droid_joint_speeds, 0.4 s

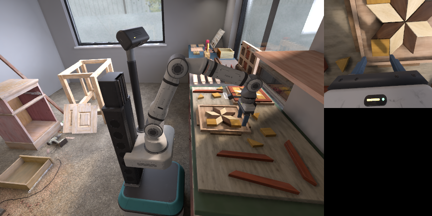R joints -3 16 95 0 70 1, 562 24 78, -1 0 -100, -4 100 0, 68. Torso joints 248. Base. Camera 247 -730 630, -15 83 -54, 99 14 -5

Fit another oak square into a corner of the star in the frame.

[0.14, 0.52, -0.81, 0.01, 0.28, -0.34, 0.38, 0.000, 0.000, 0.000, 0.000]
